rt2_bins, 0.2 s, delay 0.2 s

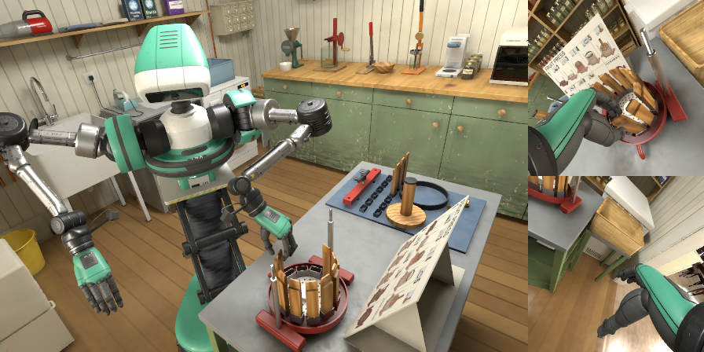R 367 -346 136, 0 -1 -100, 97 26 0, 96, tips 15 -12 123, 21 105 125, 4 106 125, -12 107 122, -28 104 102. L 493 108 167, 0 1 -100, -77 -64 0, 24, tips 15 -27 125, 24 -66 125, 7 -67 126, -10 -40 65, -21 -39 59. Base. Camera 1110 -140 808, -81 30 -50, 41 91 -10

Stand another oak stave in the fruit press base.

0 128 128 128 128 128 128 0 128 128 128 128 128 128 128 128 128 128 128 128 128 128 128 115 161 137 127 130 126 190 128 128 128 128 128 128 128 128 128 128 128 128 128 128 128 128 128 128
